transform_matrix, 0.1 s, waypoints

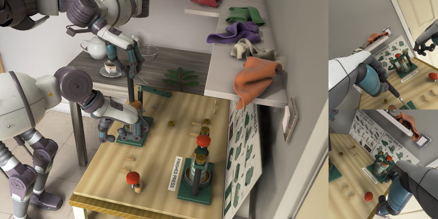R 687 -276 231, 2 1 -100, 93 37 2, 29, tips 24 24 134, 25 92 135, 8 54 93. L 622 -38 333, 27 -2 -96, -96 6 -27, 10, tips 22 -41 153, 34 -71 154, 9 -71 154. Base. Camera 935 -907 841, -16 80 -58, 97 24 6
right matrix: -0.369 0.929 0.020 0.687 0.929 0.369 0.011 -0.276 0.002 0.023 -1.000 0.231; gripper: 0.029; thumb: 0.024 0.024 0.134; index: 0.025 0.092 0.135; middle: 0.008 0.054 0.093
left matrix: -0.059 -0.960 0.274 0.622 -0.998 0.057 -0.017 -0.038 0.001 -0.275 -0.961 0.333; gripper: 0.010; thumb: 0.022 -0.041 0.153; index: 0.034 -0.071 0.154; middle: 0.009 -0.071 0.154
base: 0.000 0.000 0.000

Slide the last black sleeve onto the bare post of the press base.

right matrix: -0.369 0.929 0.020 0.687 0.929 0.369 0.011 -0.276 0.003 0.023 -1.000 0.231; index: 0.025 0.092 0.136
left matrix: -0.059 -0.974 0.221 0.622 -0.998 0.057 -0.014 -0.039 0.001 -0.221 -0.975 0.324; gripper: 0.000; thumb: 0.023 -0.052 0.150; index: 0.033 -0.065 0.152; middle: 0.008 -0.066 0.152
